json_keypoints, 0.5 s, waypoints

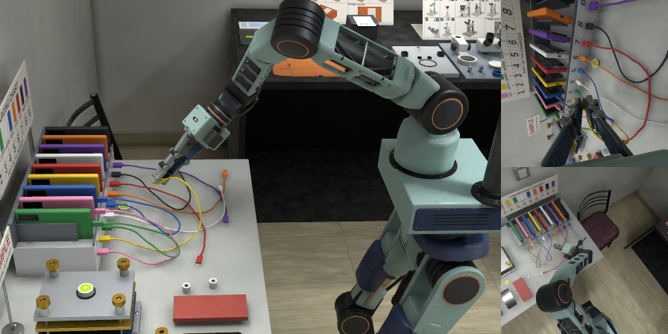R 614 -120 141, 68 27 -68, -54 -44 -72, 12. Base. Camera 532 1285 1041, -8 -84 -53, -100 7 4
{"arm": {"points": [532.0, -153.1, 222.5, 622.3, -113.4, 152.4, 605.0, -127.4, 129.4]}, "base": [0.0, 0.0, 0.000]}

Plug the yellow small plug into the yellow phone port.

{"arm": {"points": [557.3, -175.5, 152.9, 656.2, -108.0, 139.5, 653.4, -110.9, 119.9]}, "base": [0.0, -0.1, 0.000]}
